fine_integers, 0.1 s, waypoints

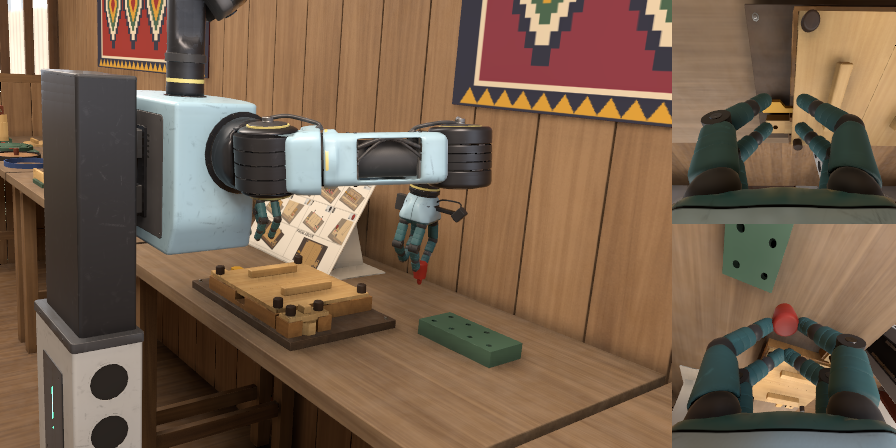R 491 -102 959, -3 9 -100, -93 -38 -1, 20, tips 19 -17 130, 19 20 131, -19 5 126, -19 -5 126. L 382 299 934, 0 0 -100, 0 -100 0, 25, tips 18 20 131, 19 -21 131, -19 -21 131, -19 21 131. Base. Camera -428 -1058 1313, 59 78 -22, 80 -59 6
49135,-10218,95910,-25592,17164,1145,2046,1857,-1676,13026,1857,1989,13103,-1857,475,12641,-1857,-486,12626,38154,29920,93419,-31406,25,25,2484,1848,2045,13083,1857,-2059,13098,-1857,-2097,13062,-1857,2103,13140,0,0,0

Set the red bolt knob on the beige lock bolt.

43205,-3938,95746,-27647,13832,1396,673,1858,1370,11360,1857,-2511,9906,-1857,-2400,10360,-1857,2333,10449,38150,29880,93391,-31385,15,230,2427,1848,2065,13088,1857,-2049,13103,-1857,-2047,13057,-1857,2095,13146,14,-85,5
